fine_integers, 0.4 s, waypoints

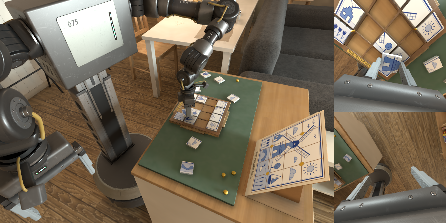R 498 -359 353, 0 0 -100, 0 -100 0, 110. L 388 210 73, 0 0 -100, 72 -70 0, 49. Base. Camera 788 -327 724, -51 51 -70, 75 66 -7
49843,-35903,35297,-31398,18,-17,11000,38767,20966,7295,28920,12186,2,4905,0,0,0

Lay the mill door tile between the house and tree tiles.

49826,-35894,35302,-31407,17,-23,11000,38421,28776,7111,21783,22721,-15,3818,3,0,-4
